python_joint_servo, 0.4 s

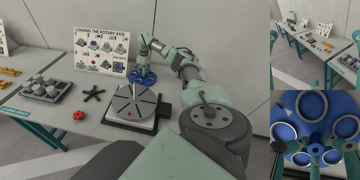R joints 64 60 -57 58 -143 112 -59, 509 -578 40, 0 0 -100, -96 -27 0, 24, tips 0 -20 146, 18 11 147, -17 10 146. L joints 27 96 18 136 -134 65 -26, 441 368 526, 99 -10 -7, -6 -90 43, 142, tips 0 82 147, 71 -41 147, -71 -41 147. Torso joints 330. Base. Head -46 46. Camera 80 -59 566, 48 -50 -72, -72 -70 0
right.servo_j([1.116, 1.042, -0.988, 1.006, -2.495, 1.953, -1.021])
right.gripper.move(0.024)
right.move_thumb(0.000, -0.020, 0.146)
right.move_index(0.018, 0.011, 0.147)
right.move_middle(-0.017, 0.010, 0.146)
left.servo_j([0.477, 1.681, 0.310, 2.381, -2.344, 1.138, -0.455])
left.gripper.move(0.142)
left.move_thumb(0.000, 0.082, 0.147)
left.move_index(0.071, -0.041, 0.147)
left.move_middle(-0.071, -0.041, 0.147)
torso.move(0.330)
base.move(0.000, 0.000, 0.000)
head.move(-0.799, 0.800)

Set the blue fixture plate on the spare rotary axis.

right.servo_j([1.176, 1.065, -1.016, 1.039, -2.509, 2.017, -1.037])
right.gripper.move(0.009)
right.move_thumb(0.000, -0.004, 0.139)
right.move_index(-0.004, -0.002, 0.134)
right.move_middle(0.002, -0.001, 0.135)
left.servo_j([0.490, 1.670, 0.308, 2.382, -2.342, 1.151, -0.469])
head.move(-0.797, 0.800)
